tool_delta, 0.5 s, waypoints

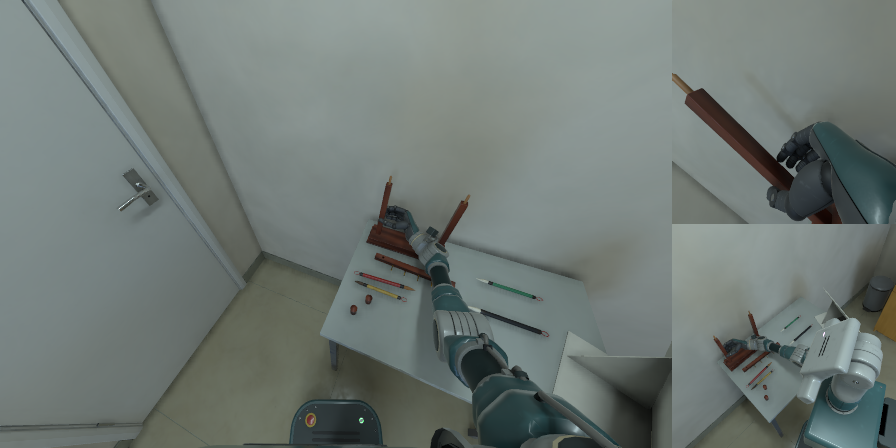R 178 613 575, -91 9 39, 38 -13 92, 33, tips 16 23 124, 21 70 126, 3 71 125, -13 71 121, -28 72 109. Base. Camera 744, 0 76 66, 100 0 0

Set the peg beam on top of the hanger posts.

R500500479500499500501t500500500i500500500m501500500r500499500l500500500 B500500500
